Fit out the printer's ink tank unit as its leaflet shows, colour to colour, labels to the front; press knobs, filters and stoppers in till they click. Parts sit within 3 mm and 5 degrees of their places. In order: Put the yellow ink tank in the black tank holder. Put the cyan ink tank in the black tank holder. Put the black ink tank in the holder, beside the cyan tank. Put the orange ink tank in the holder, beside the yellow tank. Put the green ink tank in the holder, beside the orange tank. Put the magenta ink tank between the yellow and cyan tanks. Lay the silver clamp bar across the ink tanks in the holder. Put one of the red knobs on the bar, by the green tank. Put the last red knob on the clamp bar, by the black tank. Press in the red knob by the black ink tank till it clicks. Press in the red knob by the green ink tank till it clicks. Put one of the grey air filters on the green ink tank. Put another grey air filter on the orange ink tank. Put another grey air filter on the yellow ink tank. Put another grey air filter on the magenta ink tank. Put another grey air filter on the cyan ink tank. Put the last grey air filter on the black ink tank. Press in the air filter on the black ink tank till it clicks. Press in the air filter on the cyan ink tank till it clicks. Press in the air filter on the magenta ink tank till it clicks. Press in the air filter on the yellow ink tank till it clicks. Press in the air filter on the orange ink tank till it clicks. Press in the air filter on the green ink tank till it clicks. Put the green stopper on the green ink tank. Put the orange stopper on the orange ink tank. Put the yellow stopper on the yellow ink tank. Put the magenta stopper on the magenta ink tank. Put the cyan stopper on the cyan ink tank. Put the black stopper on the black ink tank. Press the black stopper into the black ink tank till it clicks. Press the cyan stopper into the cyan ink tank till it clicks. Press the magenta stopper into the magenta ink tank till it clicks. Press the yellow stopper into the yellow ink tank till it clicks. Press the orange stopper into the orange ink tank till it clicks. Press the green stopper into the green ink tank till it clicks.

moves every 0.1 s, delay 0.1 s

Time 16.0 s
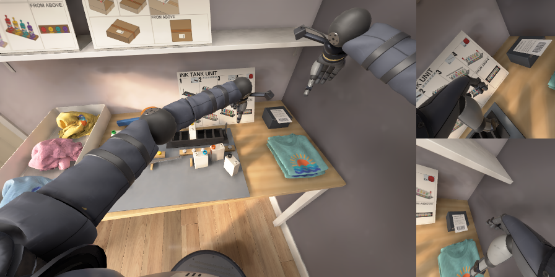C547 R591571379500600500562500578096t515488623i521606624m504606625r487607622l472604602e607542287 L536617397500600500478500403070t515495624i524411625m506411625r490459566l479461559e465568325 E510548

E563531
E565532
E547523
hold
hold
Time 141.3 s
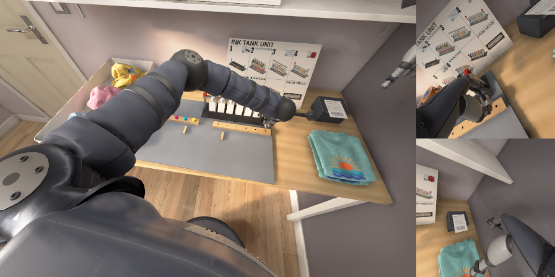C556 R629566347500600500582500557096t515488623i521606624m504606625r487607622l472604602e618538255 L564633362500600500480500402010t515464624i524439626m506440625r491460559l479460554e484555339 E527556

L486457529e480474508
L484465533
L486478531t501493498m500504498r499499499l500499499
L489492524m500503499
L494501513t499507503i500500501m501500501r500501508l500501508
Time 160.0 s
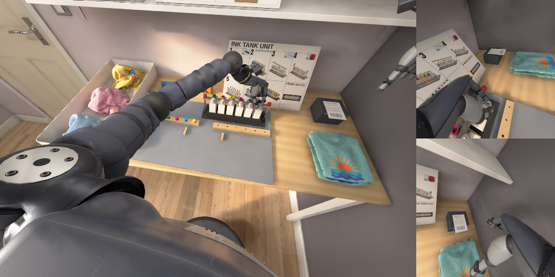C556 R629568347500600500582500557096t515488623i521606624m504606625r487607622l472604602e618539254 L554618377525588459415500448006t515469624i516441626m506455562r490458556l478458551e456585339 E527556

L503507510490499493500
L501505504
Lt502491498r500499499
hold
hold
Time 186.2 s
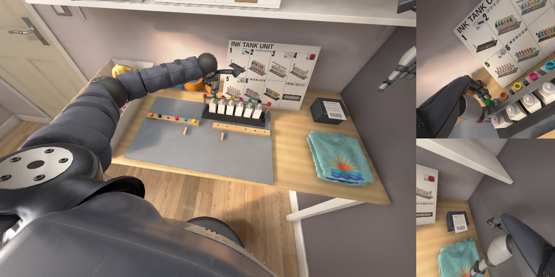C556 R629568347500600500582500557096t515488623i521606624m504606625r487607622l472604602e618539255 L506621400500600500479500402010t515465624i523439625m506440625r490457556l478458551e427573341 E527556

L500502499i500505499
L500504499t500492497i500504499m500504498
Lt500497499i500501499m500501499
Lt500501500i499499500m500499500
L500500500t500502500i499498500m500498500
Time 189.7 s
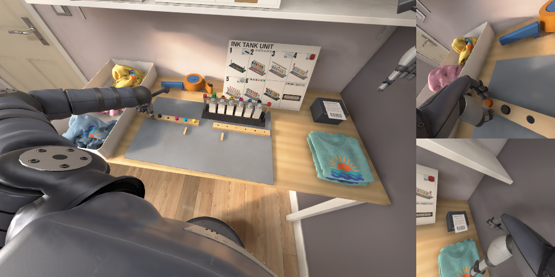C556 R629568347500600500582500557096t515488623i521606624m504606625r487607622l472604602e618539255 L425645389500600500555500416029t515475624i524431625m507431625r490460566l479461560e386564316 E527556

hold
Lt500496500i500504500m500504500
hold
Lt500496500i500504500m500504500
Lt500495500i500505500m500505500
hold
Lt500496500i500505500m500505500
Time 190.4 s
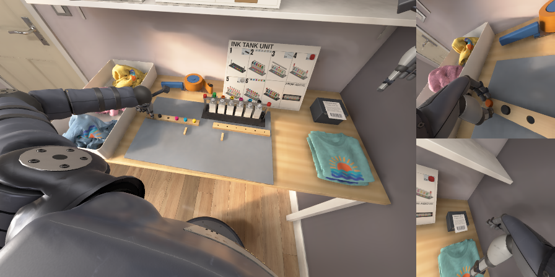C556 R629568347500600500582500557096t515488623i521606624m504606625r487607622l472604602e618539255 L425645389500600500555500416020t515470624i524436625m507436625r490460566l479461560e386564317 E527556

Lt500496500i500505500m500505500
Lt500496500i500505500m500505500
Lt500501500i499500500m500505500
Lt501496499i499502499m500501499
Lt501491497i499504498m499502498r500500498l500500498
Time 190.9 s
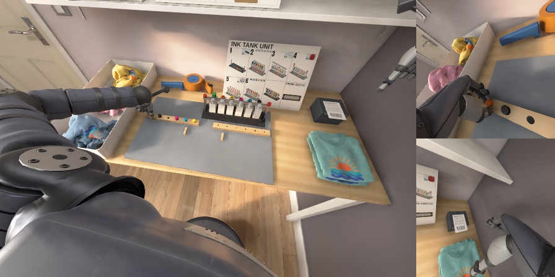C556 R629568347500600500582500557096t515488623i521606624m504606625r487607622l472604602e618539255 L425645390500600500555500416012t515468625i524441626m507442626r490460566l479461560e386564317 E527556

Lt501487496i499505498r500500497l501500497
Lt501491497i499504499
L500496500t501492498m500503499r500500497l501499497
L501490500i499505499r500500497
L504480500l500500498
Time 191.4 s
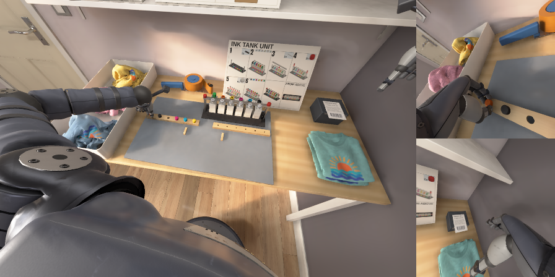C556 R629568347500600500582500557096t515488623i521606624m504606625r487607622l472604602e618539255 L425644389500600500555500416010t515466624i524440626m506442625r490460562l479460556e385563316 E527556

L509472501500502500500r500500497l500500498
L523468502500506500500
L538469504500510499500t501492498r500499497l500499498e508499510
L551473506500512500500t501491498l500499498e515505517
L557476507500514500500i499506498m500504498r500499498
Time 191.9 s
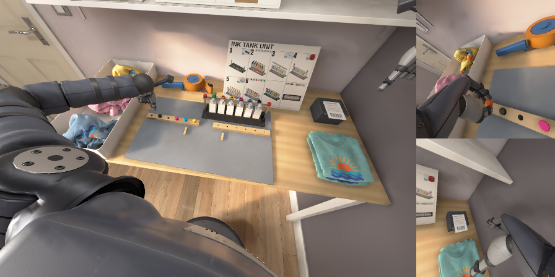C555 R629568348500600500582500557096t515488623i521606624m504606625r487607622l472604602e618539255 L435630390500600500548500412010t515466624i524441626m506442625r490460559l479460553e386561318 E527556

L561478506500515500500t501491497r500499499l500499498
L560477507500515500500t501490497r500499499
L560476507500515500500r500499499
L560476506500515500500r499499499
L560477506500515500500e537502524
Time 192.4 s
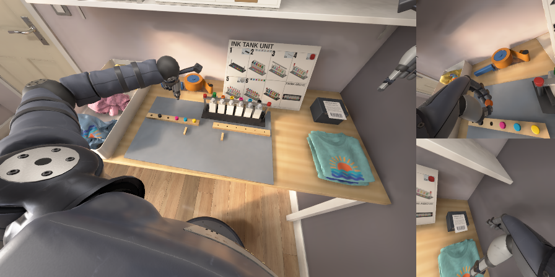C556 R629568347500600500582500557096t515488623i521606624m504606625r487607622l472604602e618539255 L469616394500600500520500402010t515466624i524441626m506442625r490458556l478459551e404568332 E527556

L560479507500515499500i499506498r500499499e538500522
L561484507500515499500t501489497e541501520
L562491506500515500500i499507498e544502518
L559502506501515500500
L553511506501513499500
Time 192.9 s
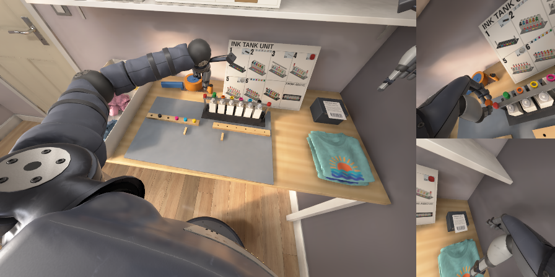C556 R629568347500600500582500557096t515488623i521606624m504606625r487607622l472604602e618539255 L499608396500600499495499400010t514466624i524441626m506442625r490457556l478458551e422568341 E527556

L537519504501509499500
L521523502500506500500
L508519501
L501512500
L499505500
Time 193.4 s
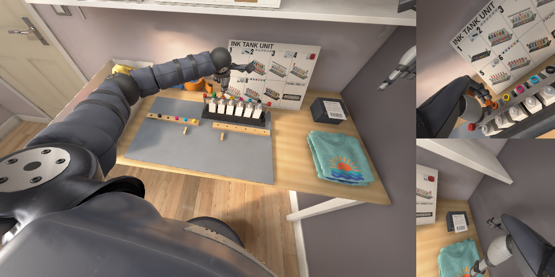C556 R629568347500600500582500557096t515488623i521606624m504606625r487607622l472604602e618539255 L516617398499600499480499402009t514466624i524441626m506442625r490457556l478458551e436572343 E527556

hold
hold
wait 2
L500502499
L500503499
L501504500
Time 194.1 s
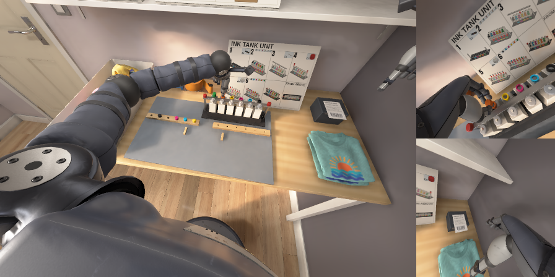C556 R629568347500600500582500557096t515488623i521606624m504606625r487607622l472604602e618539255 L516618398500600500480500402009t514466624i524441626m506442625r490457556l478458551e436573343 E527556

L500504500
L500504500
L500504500
hold
hold
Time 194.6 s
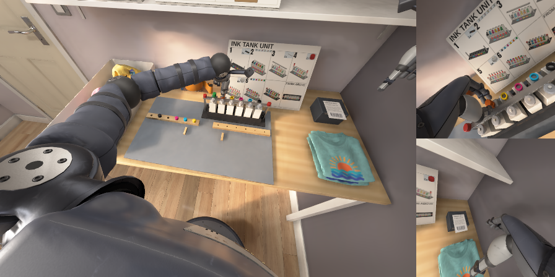C556 R629568347500600500582500557096t515488623i521606624m504606625r487607622l472604602e618539255 L516621398500600500480500402009t514466624i524441626m506442625r490457556l478458551e436574343 E527556

hold
L500501500
L500503500t502492498i499505498m500503499
Lt501497499i499502499m500501499
Lt500501500i500499500m500499500
Lt500502500i500498500m500498500
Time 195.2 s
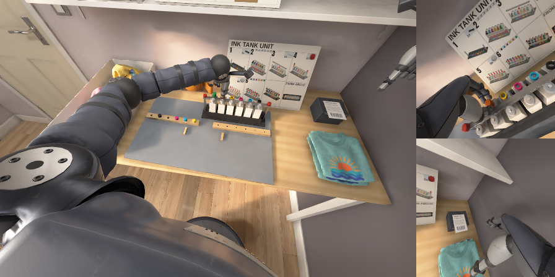C556 R629568347500600500582500557096t515488623i521606624m504606625r487607622l472604602e618539255 L516622398500600500480500402010t514467624i524441626m506442625r490457556l478458551e436574342 E527556

Lt500503500i500496500m500496500
Lt500504500i500495500m500495500
Lt501506500i500492500m500493500r500500503l500501503
Li500495500r500501503
Lr500502507l501502506
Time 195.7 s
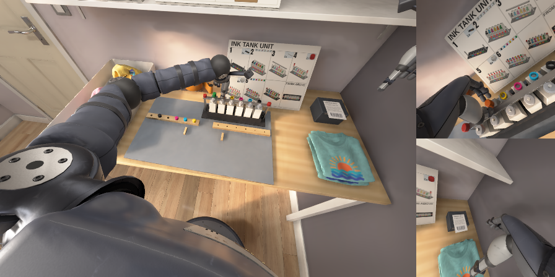C556 R629568347500600500582500557096t515488623i521606624m504606625r487607622l472604602e618539255 L516622398500600500480500402021t514472624i524435626m506436625r490457556l478459551e436574342 E527556

Lr500501503l501501503
L500499499l500500502
L499493499r500500502l500500502
L497487498
L489481494
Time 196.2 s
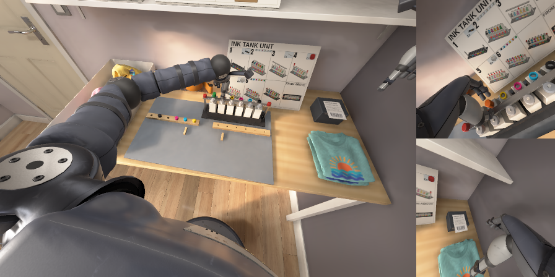C556 R629568347500600500582500557096t515488623i521606624m504606625r487607622l472604602e618539255 L516620398500600500480500402027t515474624i524432626m506433625r490459562l478460557e435574343 E527556

L479479488t500501500i499499500m500498500r500500502l500500502e476489498
L466485481e462489493
L457496476r500500502
L454509474500500500500l501500501
L456521475r500501501
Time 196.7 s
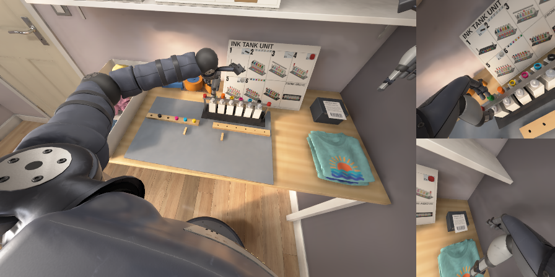C556 R629568347500600500582500557096t515488623i521606624m504606625r487607622l472604602e618539255 L503613391500600500480500402029t515475624i523431626m506431625r490459565l478461559e421570340 E527556

L462534478
L468543481
L475546485
L481543489
L488536493e493505493
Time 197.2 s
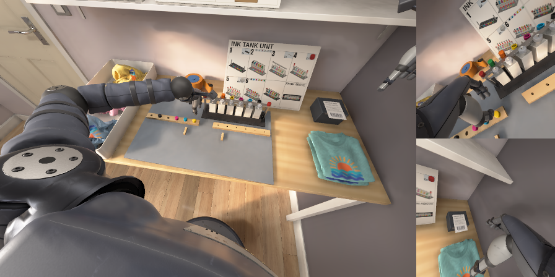C556 R629568347500600500582500557096t515488623i521606624m504606625r487607622l472604602e618539255 L484631380500600501480501402029t515475624i523431626m506431625r490460566l479461560e402572329 E527556

L494527496
L498517499
L500510499
L500504500
hold
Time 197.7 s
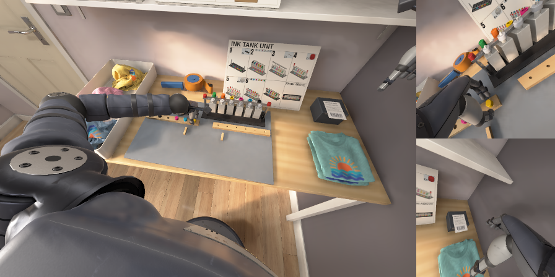C556 R629568347500600500582500557096t515488623i521606624m504606625r487607622l472604602e618539255 L480644378500600500480500402029t515475624i523431626m506431625r490460566l479461560e401575327 E527556

hold
L500500500
Lt500496500i500505500m500503500
Lt500495500i500506500m500504500
Lt500495500i500506500m500504500
Lt500495500i500506500m500504500
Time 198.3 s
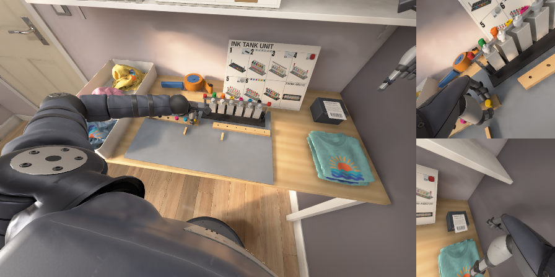C556 R629568347500600500582500557096t515488623i521606624m504606625r487607622l472604602e618539255 L480644378500600500480500402022t515471624i523436626m506434625r490460566l479461560e401575327 E527556

Lt500496500i500506500m500504500
Lt500496500i500506500m500504500
Lt500501500i500501499m500504500
Lm500504500
Lm500504500
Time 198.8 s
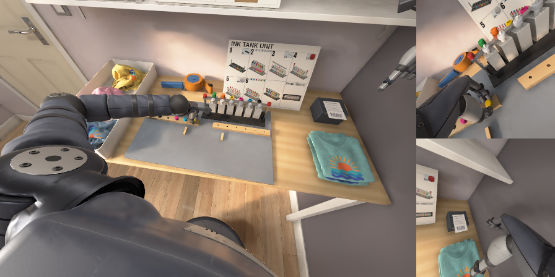C556 R629568347500600500582500557096t515488623i521606624m504606625r487607622l472604602e618539255 L480644378500600500480500402014t514469625i524441626m506440625r490460566l479461560e401575327 E527556

Lm500504500
Li500499500m500505500
Lt501496499i500501500m500501499
Lt501492498i500502499m500502498r500499498l500500498
Lt501493499i500502500m500501499r500500497
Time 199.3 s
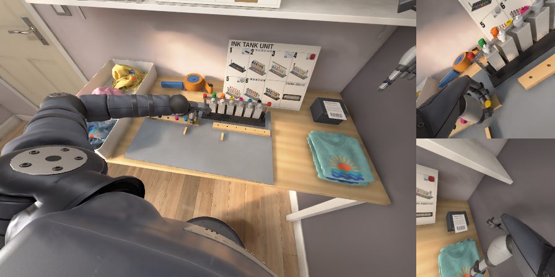C556 R629568347500600500582500557096t515488623i521606624m504606625r487607622l472604602e618539255 L480644378500600500480500402012t515468624i524441625m506443625r490460566l479461559e401575327 E527556

Lt500494499m500502499l500500497
L500496500t500494499i499503499m500503499r500500497
L501491500t500493498i499505498m500504498r500500497l501500498
L505480502l501499498
L511469504m499505498r500500497l500499498
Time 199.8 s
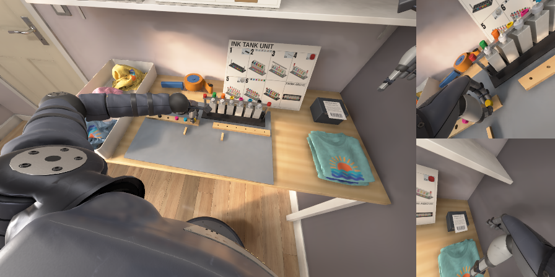C556 R629568347500600500582500557096t515488623i521606624m504606625r487607622l472604602e618539255 L481642378500600500480500402011t515467624i524441625m507443625r491460561l479461556e401575327 E527556

L520459508l500500498
L528455511i499504499m500504499r500499497l500500498
L535454515e529493521
L540458517e537493523
L546467519t500492498r499499499l500499499e545496523
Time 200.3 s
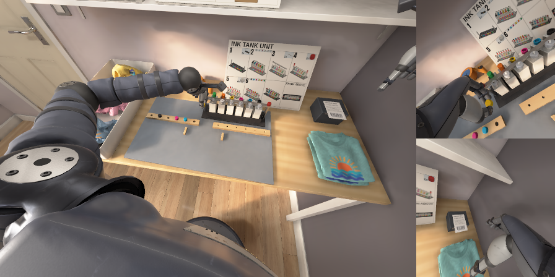C556 R629568347500600500582500557096t515488623i521606624m504606625r487607622l472604602e618539255 L496618385500600500480500402010t515467624i523441625m507443625r491459558l479460553e413571336 E527556

L551478520e551499521
L553492521r499499499l500499499e554501517
L552503520i499505499r500499499l500499499
L541511516t501491498m499504498
L528514511t501489497i499506498m499505498r500499499
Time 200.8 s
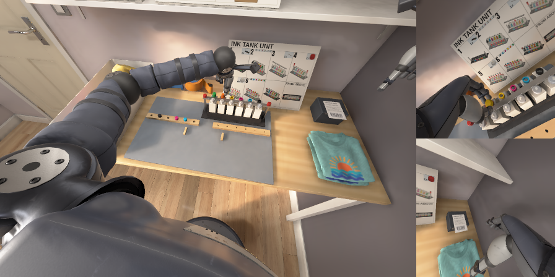C556 R629568347500600500582500557096t515488623i521606624m504606625r487607622l472604602e618539255 L521614394500600499480499402010t515467624i523441625m507443625r490458557l478458552e436571343 E527556

L514512506l500500499
L505509502
L500505501t500491497i499505498m500504498
Lt500493498i499504499m500503499
hold
